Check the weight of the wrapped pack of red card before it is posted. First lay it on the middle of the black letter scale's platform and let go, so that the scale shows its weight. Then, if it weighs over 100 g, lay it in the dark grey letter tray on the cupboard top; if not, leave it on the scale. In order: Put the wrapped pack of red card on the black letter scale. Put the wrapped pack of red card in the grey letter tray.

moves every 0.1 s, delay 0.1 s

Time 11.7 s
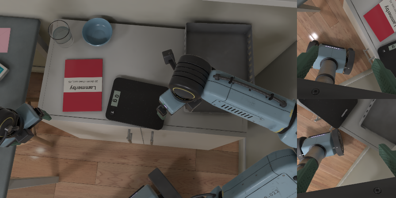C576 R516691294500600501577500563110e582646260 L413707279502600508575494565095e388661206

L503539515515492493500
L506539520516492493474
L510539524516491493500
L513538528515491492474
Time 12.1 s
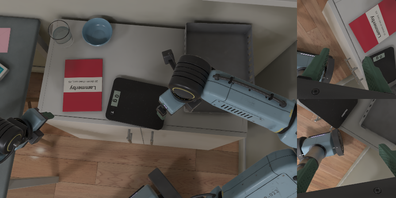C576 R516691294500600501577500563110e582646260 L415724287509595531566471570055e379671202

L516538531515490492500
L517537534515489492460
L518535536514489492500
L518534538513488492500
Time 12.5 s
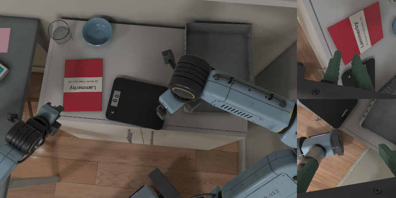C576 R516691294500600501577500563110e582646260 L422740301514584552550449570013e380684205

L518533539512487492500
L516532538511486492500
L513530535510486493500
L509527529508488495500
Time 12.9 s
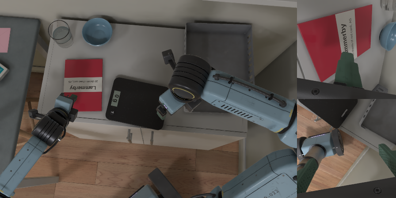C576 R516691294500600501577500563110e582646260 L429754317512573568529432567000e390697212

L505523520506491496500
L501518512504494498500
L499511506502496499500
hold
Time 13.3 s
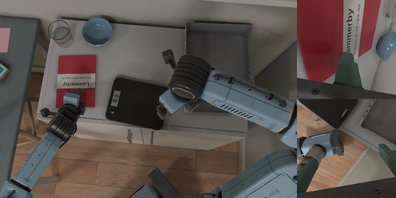C576 R516691294500600501577500563110e582646260 L431763324508567574518426565000e401707216

hold
L499500501
L494499504499498497500
L490497507499495494500
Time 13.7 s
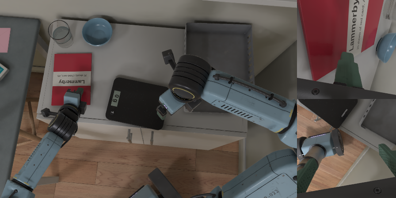C576 R516691294500600501577500563110e582646260 L431764325507567574516426565000e402708216

L486498509499494491500
L484499510499493490500
L484501510499493491500
L489502508499495493500
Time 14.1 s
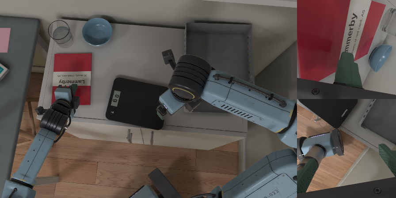C576 R516691294500600501577500563110e582646260 L424763329509567574500426567000e405708217

L495502504
L497501502500499499500
hold
L500500500
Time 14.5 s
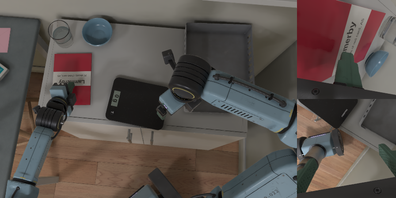C576 R516691294500600501577500563110e582646260 L422764330510567574494427568000e408710218

hold
hold
hold
L500502500
L500504500
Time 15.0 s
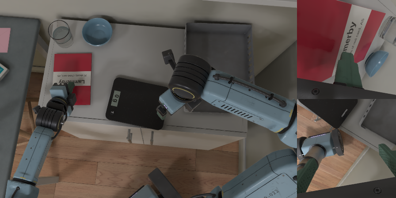C576 R516691294500600501577500563110e582646260 L422764330510567574494426567000e408710218

L501506500
L500506500
L500506500
L500506500
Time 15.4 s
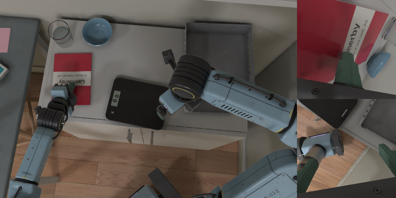C576 R516691294500600501577500563110e582646260 L422767330510567574494426567000e409711218

L500506500
L500500499
hold
hold
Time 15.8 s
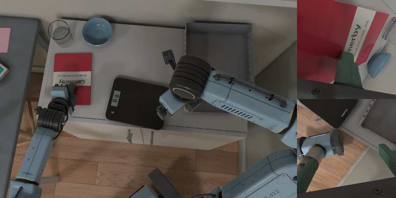C576 R516691294500600501577500563110e582646260 L422767330510567574494426567000e410711218

hold
L500500500
hold
L501501497
L502501491
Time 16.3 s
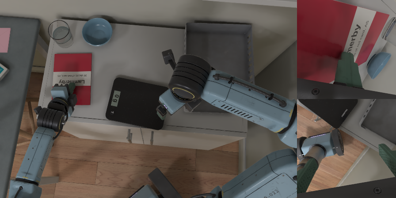C576 R516691294500600501577500563110e582646260 L422767330510567574494426567000e410711218

L502502486
L503502481
L504502478
L505502477
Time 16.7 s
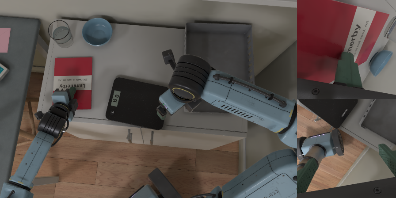C576 R516691294500600501577500563110e582646260 L423767325510566574494426567000e400710214

L506502476
L505502476
L505502477
L505502477
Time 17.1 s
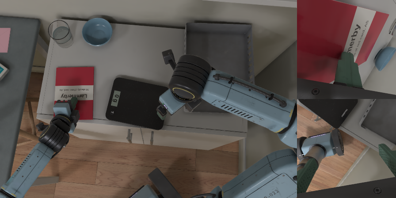C576 R516691294500600501577500563110e582646260 L425767315510566574494426567000e390711209

L504502479
L503502484
L503502489
hold
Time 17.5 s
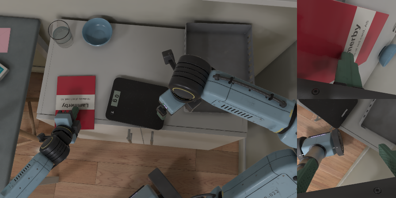C576 R516691294500600501577500563110e582646260 L427767306510566574494426567000e384713204

hold
hold
L498497498503503499500
L496492495507506497500
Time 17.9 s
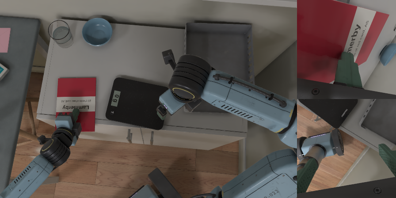C576 R516691294500600501577500563110e582646260 L427767305510566574494426567000e383713203

L492489491510509495500
L490489486512510494500
L486490480514511493500
L483492476515511493520e477515459
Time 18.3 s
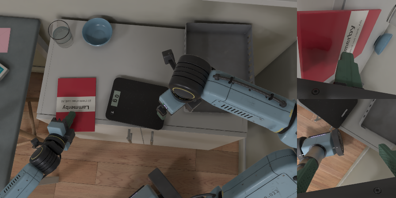C576 R516691294500600501577500563110e582646260 L424763301523555581497418557000e376715194

L480493474515511494500e480511461
L480495473514512495535e481499467
L482499475513513496500e484488479
L483504478513512497512e489487489
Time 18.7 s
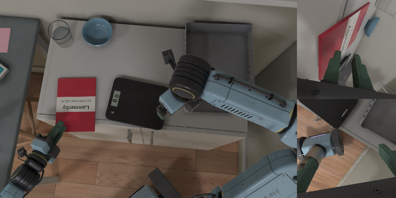C576 R516691294500600501577500563110e582646260 L416760290541534585497408539028e366718178

L489511484512512497500e497492501
L494516492511512498500e505499512
L500516501508510499500e511505518
L503514508506507499500
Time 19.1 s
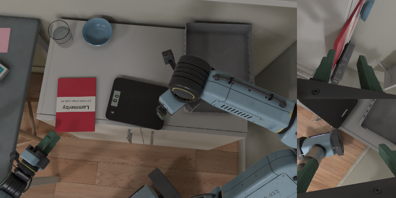C576 R516691294500600501577500563110e582646260 L411764283557517580499402522040e364715177

L506509514503504499500
L508505518501502500500
L507500518
L505500515
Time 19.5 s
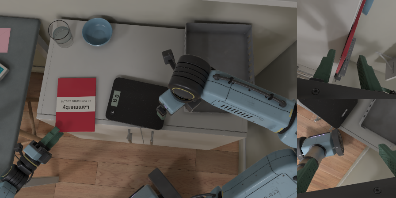C576 R516691294500600501577500563110e582646260 L413768288563512577500401516040e371718186

L502500508
L501500503
hold
hold
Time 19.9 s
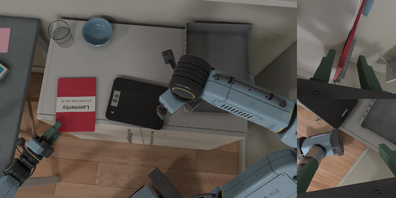C576 R516691294500600501577500563110e582646260 L415768292563512577500401516040e373719189

L501497500
L502494500500500500495
L501490500
L501488500500500500488
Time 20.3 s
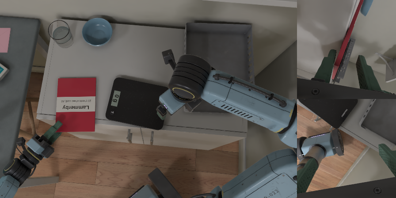C576 R516691294500600501577500563110e582646260 L415767292563513577500401516035e373718189

L501489500
L500493500500500500475
L499495500
hold
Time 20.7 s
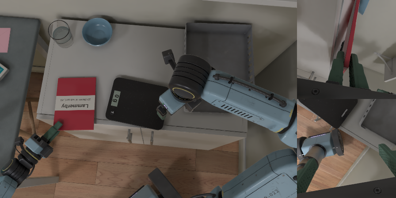C576 R516691294500600501577500563110e582646260 L415763292563513577500401516011e371715188

L500499500
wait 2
L507495500502501501500
L515490499504503502500
L528486499506506504500e502492508
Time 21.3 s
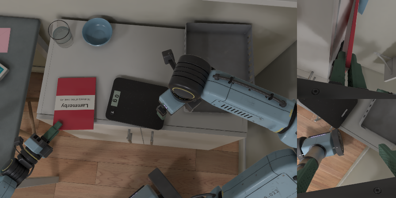C576 R516691294500600501577500563110e582646260 L416762292563513576501401516007e371715188

L539487498507509506500e505490512
L549488498508511507500
L555490497507511507500
L556491497502510504500
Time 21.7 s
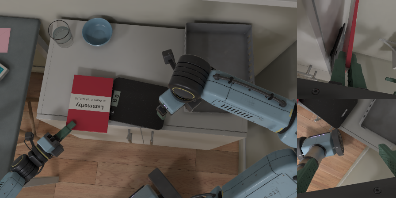C576 R516691294500600501577500563110e582646260 L432756291571511569510401506007e373711193

L556490497496508501500
L555490498491504498500
L552491498488500495500
L546493500488499494500
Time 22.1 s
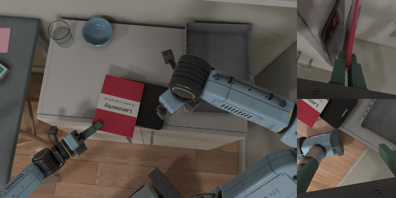C576 R516691294500600501577500563110e582646260 L456753290578517560514401509007e379709201

L537496502489499494500
L524500503493499495500
L513503503497499497500
L505503502
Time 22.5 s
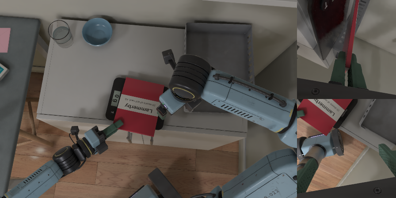C576 R516691294500600501577500563110e582646260 L472751291578521559507403524007e386709206

hold
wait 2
L500500500
L500501501
L501503502
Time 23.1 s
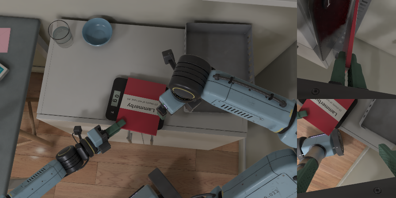C576 R516691294500600501577500563110e582646260 L474752291578520559506404526007e387710207

L501503501501500500500
L501502500502500501513
L501501500504500501500
L501501500505500501525
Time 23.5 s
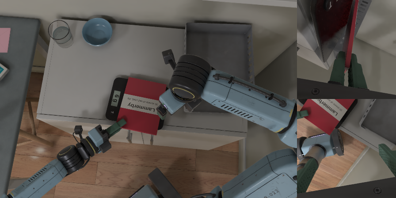C576 R516691294500600501577500563110e582646260 L474753292578520559507403525015e388711207

L501501500504500502500
L500501500504500502526
L501501499504501502500
L501501499505501502526
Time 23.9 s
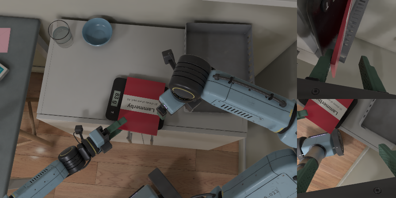C576 R516691294500600501577500563110e582646260 L475753292578519560509402519047e388715206

L501500500505500501500
L501501500504500501531
L501502499503500502500
L501502500502500501515
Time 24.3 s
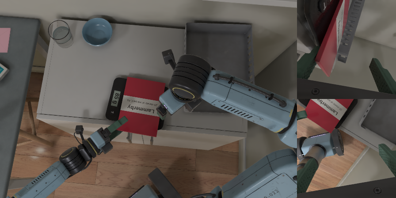C576 R516691294500600501577500563110e582646260 L475754292578516561511401512095e389717205

L500503500
L500503500
hold
hold
